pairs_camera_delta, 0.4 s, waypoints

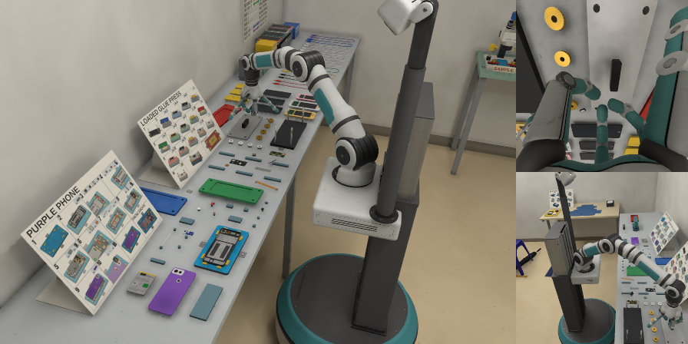R -30 -273 2090, -1 82 57, -32 -54 78, 18, tips 0 -17 133, 113 -37 129, 10 14 133, -10 14 133, -113 -37 129. Base. Camera 1033, 1 -82 -57

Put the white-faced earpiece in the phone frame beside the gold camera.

position x=+17 y=-31 z=+41 grip=-1 thumb thumb_x=+0 thumb_y=+0 thumb_z=+0 index index_x=+0 index_y=+0 index_z=+0 middle middle_x=+0 middle_y=+0 middle_z=+0 ring ring_x=+0 ring_y=+0 ring_z=+0 little little_x=+0 little_y=+0 little_z=+0 | base forward=+0 left=+0 turn_left=+0.0
